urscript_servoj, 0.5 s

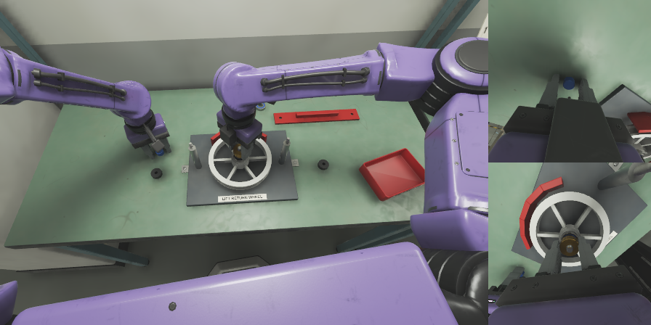R joints 101 30 77 109 -54 -95 -22, 431 -50 95, 0 0 -100, -79 -62 0, 34. L joints 128 11 19 97 -24 -45 61, 514 182 15, 0 0 -100, 29 -96 0, 40. Torso joints 719. Base. Head -9 61. Camera 115 -11 597, 48 -8 -87, -16 -99 0
servoj([1.7693, 0.5221, 1.3381, 1.9090, -0.9488, -1.6658, -0.3794]) # right
rq_move(162) # right
servoj([2.2343, 0.1931, 0.3306, 1.6988, -0.4157, -0.7898, 1.0718]) # left
rq_move(145) # left
set_torso([0.719])
set_base([0.000, 0.000, 0.0000])
set_head([-0.1583, 1.0647])

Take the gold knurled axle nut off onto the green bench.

servoj([1.5673, 0.5463, 1.5473, 1.9127, -0.9837, -1.8777, -1.6295]) # right
rq_move(254) # right
servoj([2.2320, 0.1921, 0.3300, 1.6983, -0.4170, -0.7874, 1.0718]) # left
set_torso([0.720])
set_base([0.000, 0.000, 0.0003])
